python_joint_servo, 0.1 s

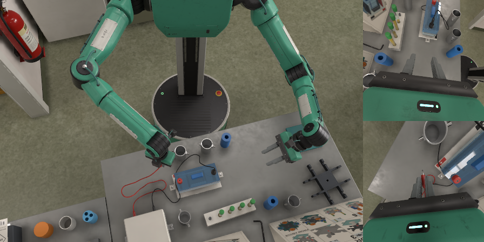R joints 89 23 -106 75 -88 74 -105, 690 -124 115, 2 -1 -100, 38 92 0, 9. L joints 41 35 -16 81 81 -92 123, 687 302 187, 18 -67 -72, -97 -26 0, 40. Torso joints 758. Camera 1096 -9 1361, -44 -2 -90, -1 100 -2
right.servo_j([1.556, 0.406, -1.851, 1.316, -1.533, 1.286, -1.841])
right.gripper.move(0.009)
left.servo_j([0.722, 0.619, -0.286, 1.406, 1.416, -1.609, 2.143])
left.gripper.move(0.040)
torso.move(0.758)

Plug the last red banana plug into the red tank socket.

right.servo_j([1.576, 0.399, -1.865, 1.352, -1.609, 1.245, -1.905])
right.gripper.move(0.000)
